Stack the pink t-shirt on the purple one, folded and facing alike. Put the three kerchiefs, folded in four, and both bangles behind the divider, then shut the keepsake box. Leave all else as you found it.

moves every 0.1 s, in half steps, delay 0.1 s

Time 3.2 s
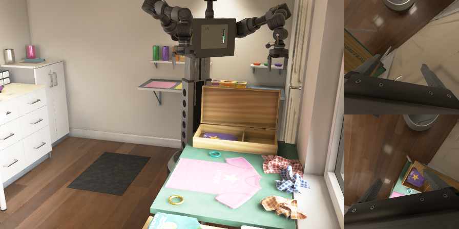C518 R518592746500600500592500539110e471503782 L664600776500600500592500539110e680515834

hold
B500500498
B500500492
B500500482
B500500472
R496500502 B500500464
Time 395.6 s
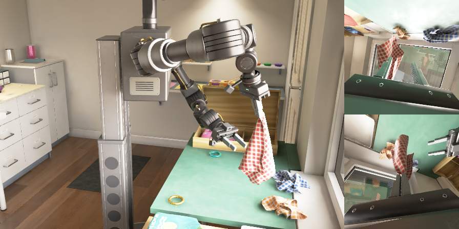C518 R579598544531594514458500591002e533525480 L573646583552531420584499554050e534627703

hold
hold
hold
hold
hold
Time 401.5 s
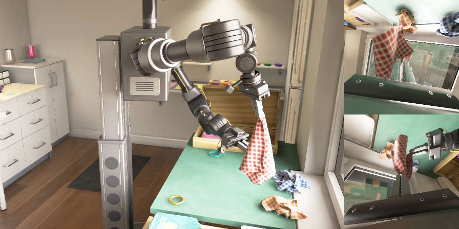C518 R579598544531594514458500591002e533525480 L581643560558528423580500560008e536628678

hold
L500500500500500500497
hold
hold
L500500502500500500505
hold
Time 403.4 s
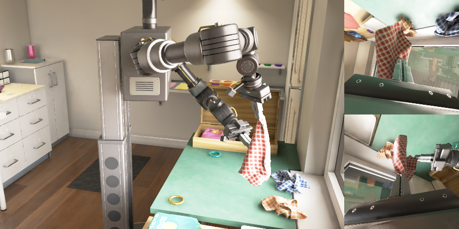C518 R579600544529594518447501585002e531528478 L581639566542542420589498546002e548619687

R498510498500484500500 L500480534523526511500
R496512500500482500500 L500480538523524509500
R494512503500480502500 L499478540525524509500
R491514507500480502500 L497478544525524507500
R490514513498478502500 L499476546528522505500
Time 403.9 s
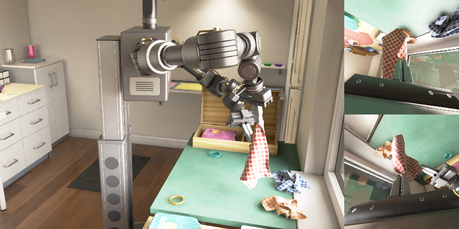C518 R578603543526594522434500575002e530531476 L581634575521560423597499526002e562603691

R488516515498478502500 L496478548528522503500
R488516515498478502500 L498476548528522503500
R488516515498480502500 L498476550528522503500
R488516515498480502500 L498476550528522503500
R488516519498478504500 L498474552528522503500e530416498
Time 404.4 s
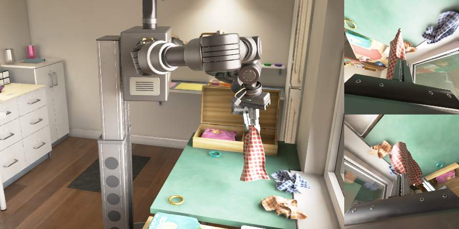C518 R575607546520595525421500561002e532533477 L581628587506577436600498507002e572585692

R487516521498478504500 L500476554526520503500e528406501
R489516529498478504500 L501476559526518503500e523402509
R487516539498480504500 L503478563524518503500e519398510
R486516547498480504500e540496535 L504480567522516503500e514400516
R486516551497480506500 L506482569522514501500e508408515
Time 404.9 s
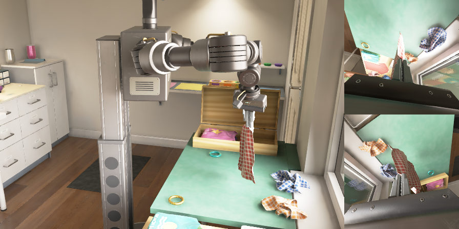C518 R572612554511596525410499544002e540534483 L581621603494590457599500488002e579557694

R488514553497480506500 L506480569522514501500e502416514
R488516551499480506500 L504482567522514501500e499424510
R491514545500482504500 L505484559520512502500e497440506
R492510535500486502500 L504486549516510502500e496448504
R493508523500492502500 L502492532510508501500e496460502
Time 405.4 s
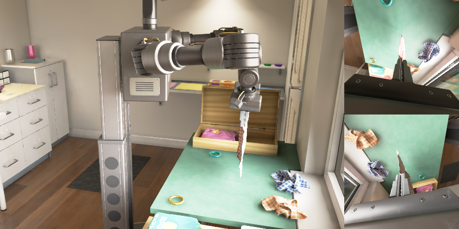C518 R569615565503597525405495530002e548534492 L582617618490596473598504478002e579542697

R497504512500496502500 L502494516506504499500e498472502
L499498506e498486496
R500500500
hold
hold
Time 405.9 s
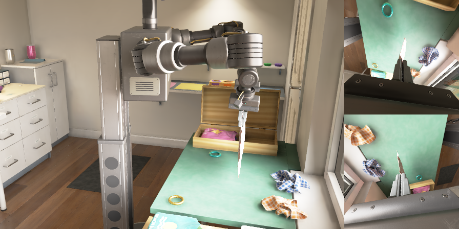C518 R569617569501597525404494526002e551534495 L582616623489597479597505475002e578536697

hold
hold
hold
hold
hold
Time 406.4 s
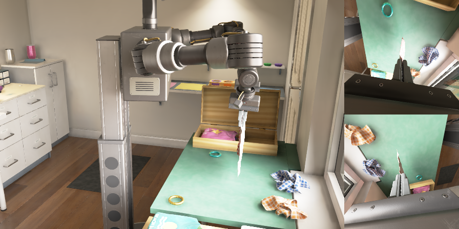C518 R569616569501597525404494526002e551534495 L582616623489597478597505475002e578536697

hold
hold
R498502502
R494504501 L496504502
R487510505 L489510505
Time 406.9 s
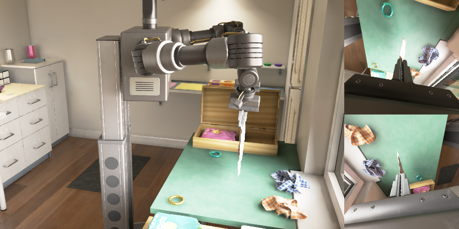C518 R569617569501597525404494526002e551534495 L582616623489597478597505475002e578536697

R481516508 L481518508500500502500
R473524511 L475524511
R469528510500498502500 L470528513500502502500
R467530510 L470530513500502502500
R471530511500500502500 L475532511500500504500
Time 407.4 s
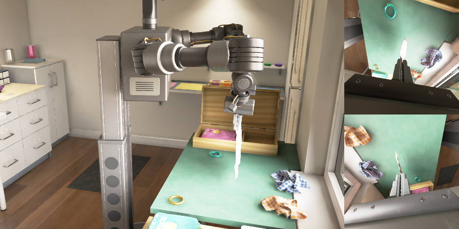C518 R563621570501597525404494526002e552538496 L578621625488597478597506475002e578540699

R479532508502500504500 L481534508500500504500
R487532505502500504500 L489532505502500504500
R498530500502500504500 L496530502502500504500
R504530498 L504528498
R513526495 L513528495500500502500
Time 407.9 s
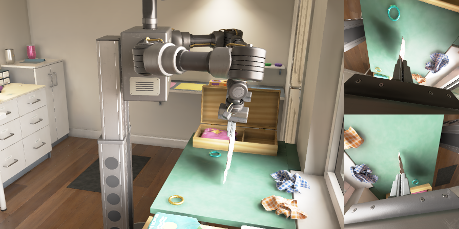C518 R559630572497597526404491525002e554545496 L574630627485597479596510475002e579547700

R521524494500500502500 L521524494
R527522493 L527522493
R529522491500500500500 L529522491
R529522491e504508500 L529522491
R531524492500500498500 L529522491
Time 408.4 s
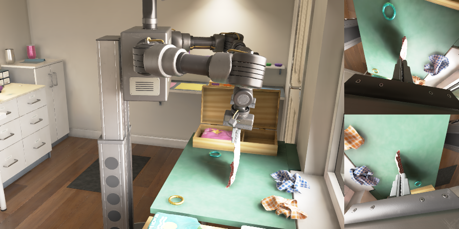C518 R564636571496597526404490525002e554549497 L579636625484596479596510475002e579551697

R531524494 L531526492500500498500
R531528492498500498500 L531528492
R531528492 L531530492498500496500
R531530492500500496500 L531530494e502510482
R531530492500500496500 L529530493
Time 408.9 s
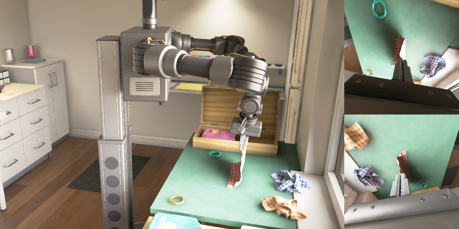C518 R573643568497597525404491525002e555553498 L587643623485597478596509474002e579555692

R529530491 L529528491500500498500
R529530493498500498500 L529530491500500496500
R529528493498500496500 L531530492498500496500
R529530491498500496500 L531530494498500496500
R529530491499500494500 L529530493498500496500
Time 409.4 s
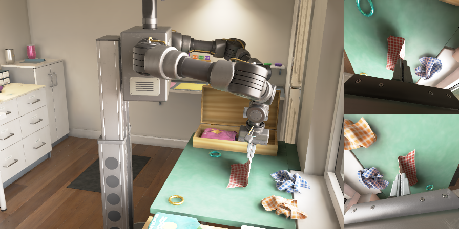C518 R580651566500597525403494525002e556558500 L595651621487597478596507474002e579559686

R529530491 L527530491499500494500
R529530491499500494500 L529530491499500494500
R531530492 L529530491499500494500
R529530493498500496500 L529530491498500496500
R525526493498500496500 L525528493498500496500
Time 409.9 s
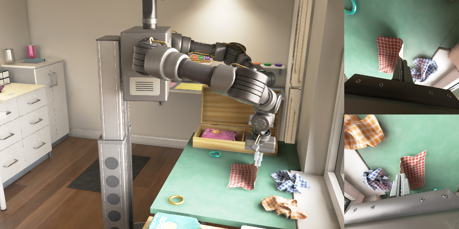C518 R587658564504597524403498525002e556562502 L602658619491597477597503474002e579563682

R521520494498500496500e505504509 L521520494498500496500
R512514497 L512514497
R506506499500500498500 L506506499
R502502500 L502502500
hold
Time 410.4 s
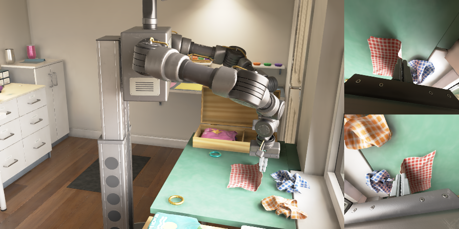C518 R592663563506597523403500525002e557564504 L606663618493597476597500474002e578567678

hold
hold
R498500502498500498500 L498500502500500498500
R494500501 L496500504500500496500
R486502500497500494500 L487502505501500492500
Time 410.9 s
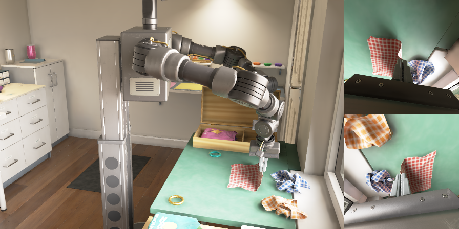C518 R592663563507597523403501525002e557564504 L606663618494597476597500474002e578567678

R478504501493502489500 L481504508499500488500
R471506505492502485500 L473508511500500482500
R467508506490502483500 L468508512500498480500
R465512508490500483500 L466512512500498480500
R467516508490500483500 L469516510500500480500
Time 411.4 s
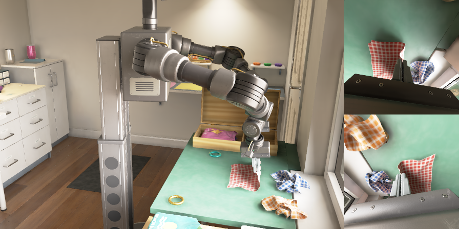C518 R585664564518597516404514526002e556565502 L600664620508597477596487475002e578568687

R467520506490500485500 L467520510500500482500e496512520
R469522506490502485500 L469522508500498482500
R471522509490502485500 L469522508500498482500
R469524508489502487500 L471524509502498484500
R471524509491502487500 L473524509502498484500
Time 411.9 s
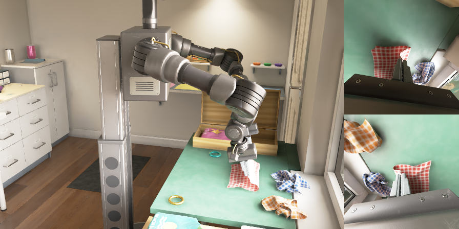C518 R577670566532595508408529525002e556572505 L592670622523595477593471476002e577572692

R475524507491502487500 L475524507502498484500
R475524507491502489500 L475524507502500486500
R477524507491502489500e510530535 L475524505502500486500
R477524507493502489500e506530533 L477524507502498486500
R479524506493502491500 L477524505501498488500
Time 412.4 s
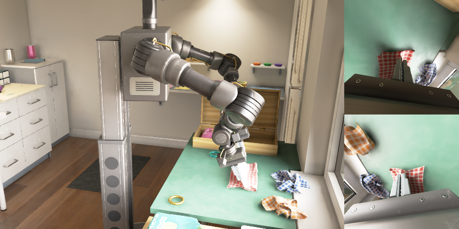C518 R570676568542591500412541524002e558581514 L585676624537591479588459476002e574580692

R479522504493502493500 L481522506501498490500
R482522502493502493500 L481522504501498490500
R483522504493502493500 L483520504501498490500
R485520506495502493500 L483520504503498492500
R485518504495502495500 L485518504501498494500
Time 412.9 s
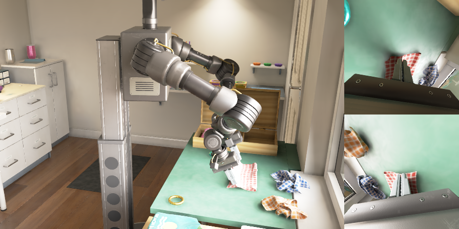C518 R566682569547588494415547523002e558588520 L581681625544588481585453477002e572585691

R488516503495502495500 L488516503501498494500e495512489
L494510503
R496504502 L498506500
L500502500
hold
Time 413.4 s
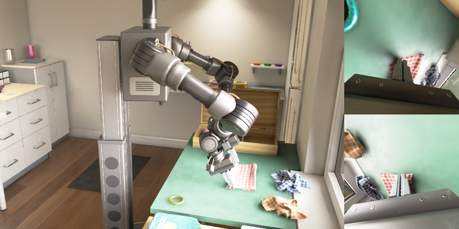C518 R564684570549587492416550522002e557594525 L579684626547587482584450478002e571588689

hold
R500500500500500498516 L500498500500500500516
hold
R500500500500500500500
R500500500
hold
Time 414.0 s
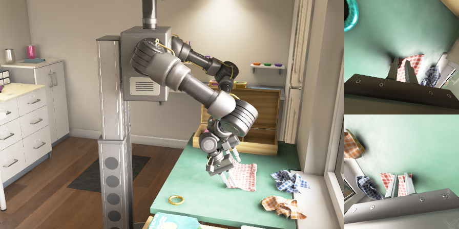C518 R564684570550586492416550522018e557594525 L579684626547587482584450478018e571588689

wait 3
R498498500 L498498502
R498494500 L496494502
R496490502 L496490502
R490484503 L492484503
R485478504e513496530 L487478505
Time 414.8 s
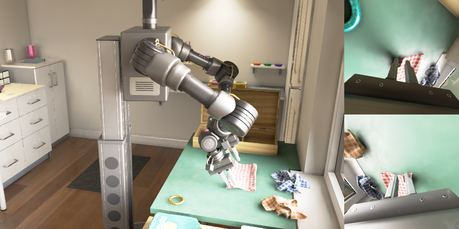C518 R563683570550586492416550522018e556594525 L578683626547587482584450478018e571588690

R483474506e534476554 L485474506
R488474503e542460569 L487476507
R492482501e532468556 L491484505
Re518478536 L494490501
R498498498
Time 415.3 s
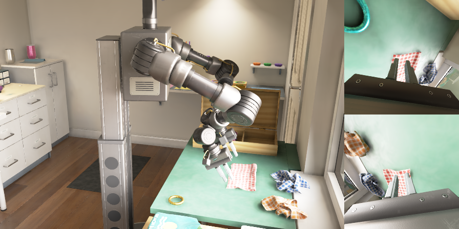C518 R560677571550586492416550522018e563588538 L575677628547586482584450478018e572586691

hold
hold
hold
hold
R500498500502500500540e504490502 L500500498502502500540
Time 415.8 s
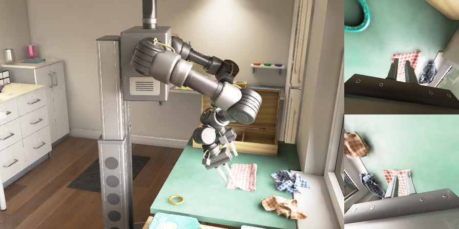C518 R560677570550586492416550522018e563587538 L575677627547587482584450478018e572586691

R498498498502500500540e508488499 L500496496504506500540
R497494494506500503540e503482476 L501490490506512503540
R495490491510502503540e497484443 L502486486509518505540
R491488487516502504540e483480407 L502480480515526508540
R490486483518502504540e467482383 L503476476517530510529
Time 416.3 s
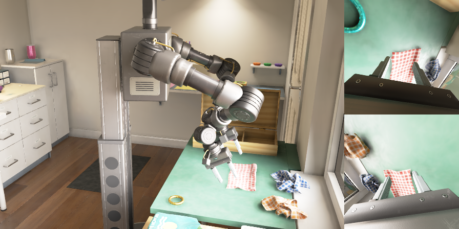C518 R559676569548588497416547526072e563584529 L576675625542589482582455464075e574582687

R490482481518502504528e455484370 L503474474519532512500
R492478483520502504500e437484368 L503476476519534512500
R491478487520502504500e423494368 L503476476517534510500
R493480489522502503500e417496384 L503478476515534510500
R491484489524504505500e417496400 L503480474515536510500
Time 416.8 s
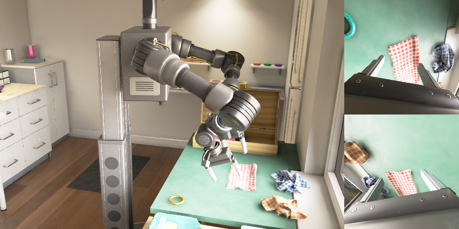C518 R557672565545589508415539534100e552581503 L576669619529595486572468438090e576573680

R491486491527506507500e421494414 L504486470513536508500
R493488495531508508500e424496427 L506490468511536507500
R492490497533510508500 L504494468509536507500
R490490499533510508500 L506494468509538507500
R490490499531510508500 L506494468509538505500
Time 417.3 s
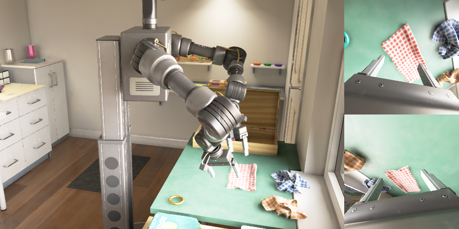C518 R555669563540587528416523548100e534580483 L577666611518598489550481415090e577567671

R490492497531510508500 L506494468509538505500
R490492497533510508500 L506494468509538507500
R490492499532510506500 L506494468509538507500
R492492501528512501500 L504496470507538505500
R490496503523512495500 L503498474506538503500
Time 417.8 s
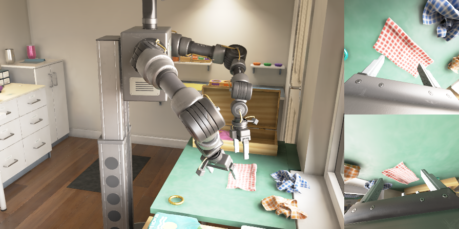C518 R553667562538579547420504560100e520579474 L579665603510599492519491402090e576563661

R489498505520514488500 L505500478506538503500
R489500507518516486500 L505498478506538503500e491502475
R489500507516516486500 L505498478506538503500e491506477
R491500507514514487500 L502500480504534502500e491510477
R493500505511512489500 L502500486504528502500e492512483
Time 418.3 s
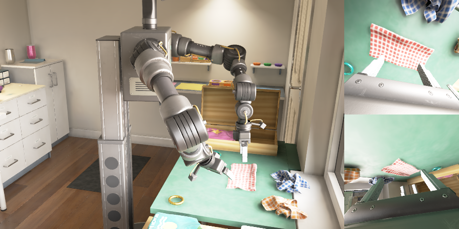C518 R550666564552567553428500570100e510585472 L580665597505600495485496401090e574563653

R496500504509508491500 L501500490502518502500
R496500502 L500502496502510502500
hold
hold
hold
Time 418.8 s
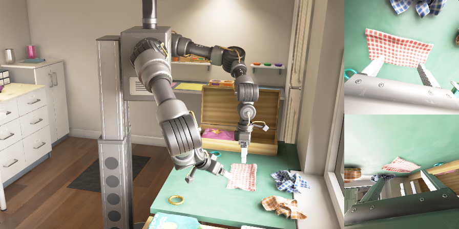C518 R549666564557562554431500573100e506590473 L580665595502600496474497404090e572564650

L500502500500500498472
L500508500
L498520500
L498532500e492532497
L498544502500500498500e490548501
L498550502502498496500e485550494
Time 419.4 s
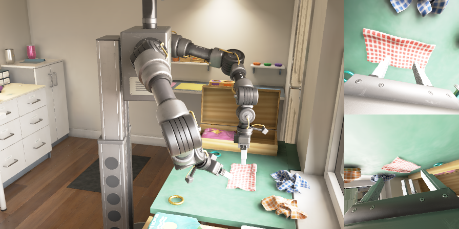C518 R549666564557562554431500573100e506590473 L580671595504600496474498404062e571570650

L498554502502498496500e483550494
L498552500500500496500e483548494
L498546500500500496500e482544496
L498538500
L498526502
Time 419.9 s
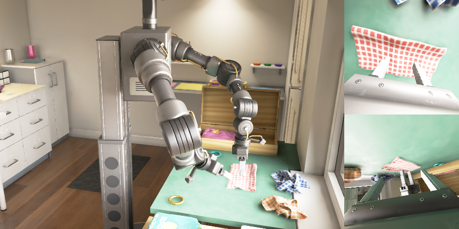C518 R549666564557562554431500573100e506590473 L579683595506600498474499403062e566581648

L500514502500500498500
L500504500
hold
hold
L500504500
L500510500
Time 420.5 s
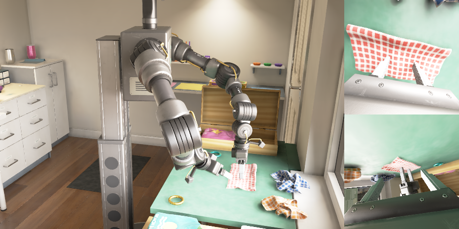C518 R549666564557562554431500573100e506590473 L579685596507600498474500403062e566582647

L498512500e492520499
L498512500e492522499
Le496514500
hold
hold
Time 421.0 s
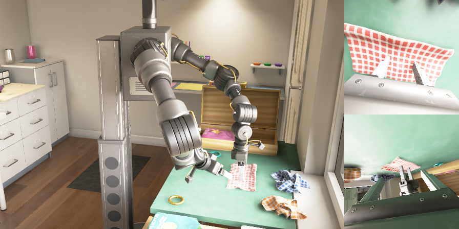C518 R549666564557562554431500573100e506590473 L579687595507600498474500403062e564585647

hold
L500504500500500500497
hold
hold
L500504502500500500497
hold
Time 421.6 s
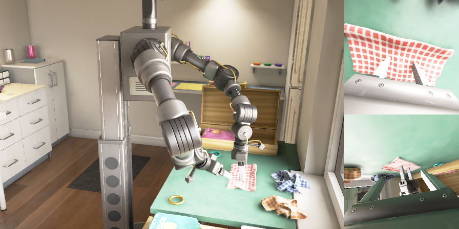C518 R549666564557562554431500573100e506590473 L579687595507600498474500403056e564585647

L500504502500500500497
hold
L500504502500500500497
hold
L500504500500500500497
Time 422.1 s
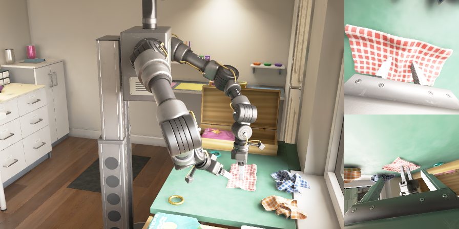C518 R549666564557562554431500573100e506590473 L579687595507600498474500403051e564585647

hold
L500504500500500500497
hold
L500504502500500500497
hold
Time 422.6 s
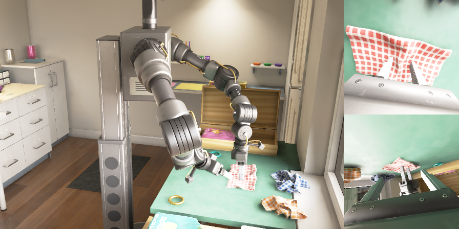C518 R549666564557562554431500573100e506590473 L579687595507600498474500403043e564585647

L502504502500500500497
hold
L500504500500500500497
hold
L500504500500500500497
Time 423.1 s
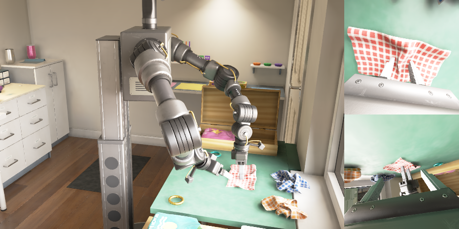C518 R549666564557562554431500573100e506590473 L579687595507600498474500403038e564585647

hold
L500504502500500500497
hold
L500504502500500500497
hold
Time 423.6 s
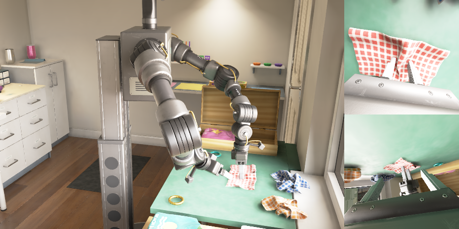C518 R549666564557562554431500573100e506590473 L579687595507600498474500403030e564585647

L500504502500500500497
hold
L500504500500500500497
hold
L500504500500500500497
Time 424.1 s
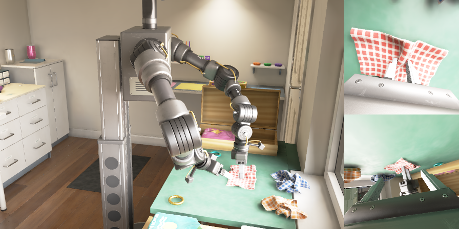C518 R549666564557562554431500573100e506590473 L579687595507600498474500403025e564585647

hold
L502504502500500500497
hold
L500504502500500500497
L500504500
